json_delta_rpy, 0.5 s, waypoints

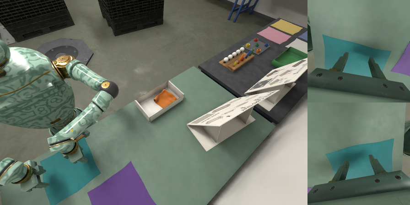R 492 -114 59, 0 0 -100, -100 3 0, 61. L 499 73 59, 0 1 -100, 100 -2 0, 61. Base. Camera 873 252 818, -45 35 -82, 61 79 0

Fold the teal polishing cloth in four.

{"right": {"position": {"x": -1.6, "y": -5.5, "z": -33.1}}, "left": {"position": {"x": 0.0, "y": 3.6, "z": -32.1}, "rotation": {"roll": 0.0, "pitch": -0.1, "yaw": 0.0}}, "base": {"forward": 0.0, "left": -0.1, "turn_left": 0.0}}
